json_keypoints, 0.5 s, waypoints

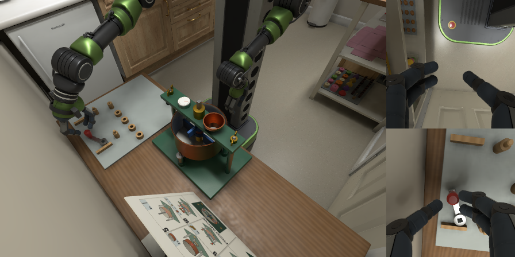R 710 -8 876, 3 -14 -99, -98 -22 0, 23, tips 0 -20 145, 12 20 147, -12 20 146. L 153 221 726, 0 0 -100, -100 1 0, 36, tips 0 27 146, 12 -26 147, -12 -26 147. Base. Camera 711 583 1429, -39 -46 -80, -73 68 -4
{"right": {"points": [705.7, 8.7, 994.7, 730.7, -3.2, 876.0, 688.6, -12.6, 875.9], "thumb": [0.0, -20.4, 145.1], "index": [11.5, 19.8, 146.6], "middle": [-11.5, 19.9, 146.2]}, "left": {"points": [152.7, 220.9, 846.3, 124.6, 220.8, 726.3, 180.8, 220.5, 726.3], "thumb": [0.0, 26.9, 145.8], "index": [11.5, -26.4, 146.7], "middle": [-11.5, -26.4, 146.9]}, "base": [0.0, 0.0, 0.000]}

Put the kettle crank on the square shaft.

{"right": {"points": [704.9, 8.6, 965.2, 729.9, -3.3, 846.4, 687.7, -12.7, 846.4], "thumb": [0.0, -20.6, 145.2], "index": [11.5, 19.7, 146.6], "middle": [-11.5, 19.8, 146.3]}, "left": {"points": [152.7, 221.2, 846.1, 124.2, 221.2, 726.1, 181.2, 220.8, 726.1], "thumb": [0.0, 27.4, 145.4], "index": [11.5, -26.3, 146.7], "middle": [-11.5, -26.3, 147.0]}, "base": [0.2, -0.3, -0.001]}
